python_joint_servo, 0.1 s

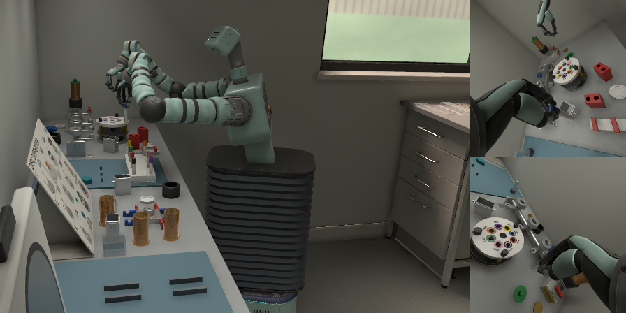R joints 83 32 -1 71 94 -128 30, 677 -192 205, 0 0 -100, 77 64 0, 0, tips 14 34 104, 18 45 105, 4 44 104. L joints 93 62 -44 111 111 -100 66, 539 108 214, -1 1 -100, -83 56 2, 8, tips 13 -29 104, 21 -49 105, 5 -50 105. Torso joints 141. Base. Camera -25 2100 713, 6 -95 -32, -99 -8 6
right.servo_j([1.449, 0.555, -0.010, 1.237, 1.636, -2.234, 0.521])
right.gripper.move(0.000)
right.move_thumb(0.014, 0.034, 0.104)
right.move_index(0.018, 0.045, 0.105)
right.move_middle(0.004, 0.044, 0.104)
left.servo_j([1.621, 1.078, -0.772, 1.933, 1.933, -1.738, 1.154])
left.gripper.move(0.008)
left.move_thumb(0.013, -0.029, 0.104)
left.move_index(0.021, -0.049, 0.105)
left.move_middle(0.005, -0.050, 0.105)
torso.move(0.141)
base.move(0.000, 0.000, 0.000)

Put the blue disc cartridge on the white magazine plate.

right.servo_j([1.449, 0.555, -0.010, 1.237, 1.634, -2.233, 0.520])
right.move_index(0.017, 0.045, 0.104)
left.servo_j([1.707, 0.922, -0.843, 1.766, 1.843, -1.750, 1.195])
left.gripper.move(0.000)
left.move_thumb(0.015, -0.039, 0.101)
left.move_index(0.019, -0.044, 0.103)
left.move_middle(0.005, -0.045, 0.102)
